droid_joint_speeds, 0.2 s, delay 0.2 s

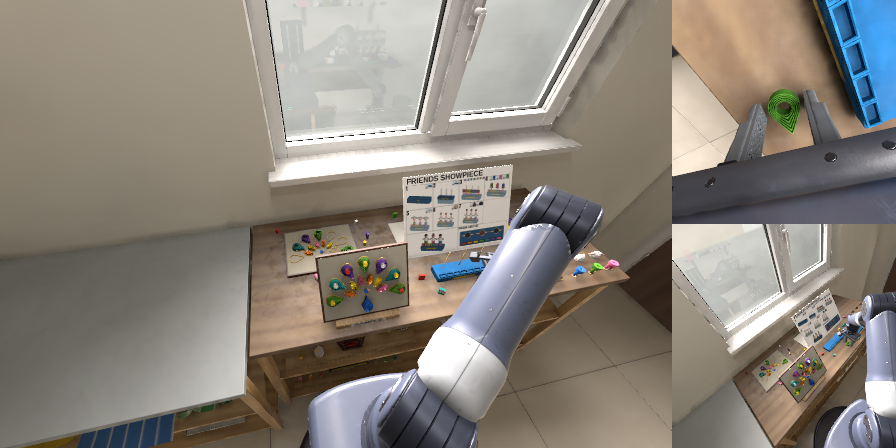R joints 53 65 67 0 47 -132, 391 -435 18, 0 0 -100, 98 -18 0, 40. Torso joints 497. Base. Camera 21 137 785, 70 -12 -71, -17 -98 0

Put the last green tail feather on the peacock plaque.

[0.00, 0.00, 0.01, 0.00, 0.00, 0.00, 0.77, 0.000, 0.000, 0.000, 0.00]
